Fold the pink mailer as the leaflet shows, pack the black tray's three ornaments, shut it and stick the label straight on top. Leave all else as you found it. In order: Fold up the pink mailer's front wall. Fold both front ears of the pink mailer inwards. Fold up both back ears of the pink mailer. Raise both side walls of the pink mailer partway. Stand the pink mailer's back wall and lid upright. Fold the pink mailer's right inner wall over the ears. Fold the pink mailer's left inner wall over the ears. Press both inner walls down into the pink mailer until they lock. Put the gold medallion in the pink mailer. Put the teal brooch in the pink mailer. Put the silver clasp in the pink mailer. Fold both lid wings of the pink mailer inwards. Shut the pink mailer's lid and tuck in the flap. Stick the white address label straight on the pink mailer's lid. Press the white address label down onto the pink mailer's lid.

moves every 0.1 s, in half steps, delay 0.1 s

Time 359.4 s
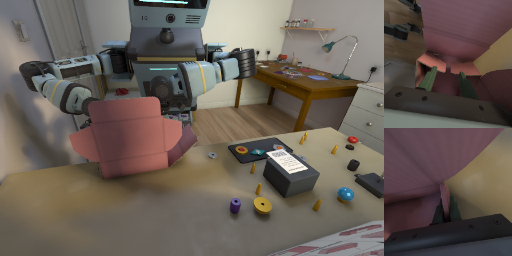C530 R418611375516584448404500471010e342546436 L465601401493600498530501405052e540529426

hold
hold
hold
hold
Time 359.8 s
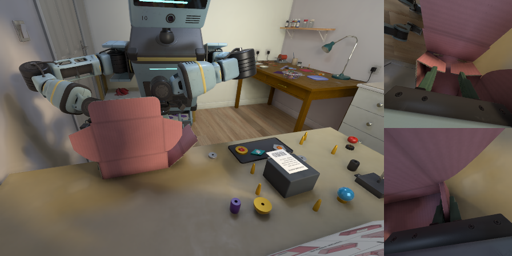C530 R418611375516584448404500471009e342546436 L465601401493600498530501405052e540529426

hold
hold
R503510499
R503518499
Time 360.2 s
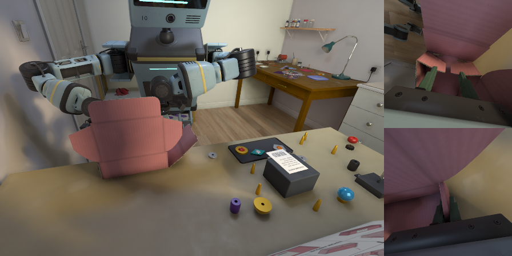C530 R418611375516584448404500471009e342546436 L465601401493600498530501405052e540529426

R503526499
R503534499 L498522504
R502542501 L498506504
R502550501 L499484506500504500500
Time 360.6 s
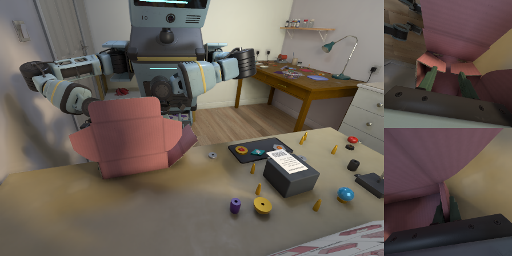C530 R418611375516583447404500471009e342547436 L465601401493600498530500405051e540529426

L507446513497518501500
L523418516493536501491
R500538500 L555428520487556500500e571454528
R502530501 L584450521482572500491e598470537
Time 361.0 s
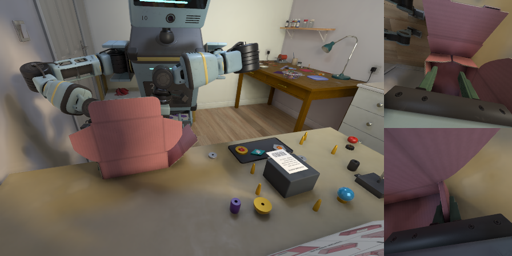C530 R418612375516583446404500471009e342547436 L467590404492600496516497401046e544523428

R502528501 L603470520480576499500e615486548
L611484517479576498494e618500559
L612496515479576493500e614512566
L604506509478574491495e602518569
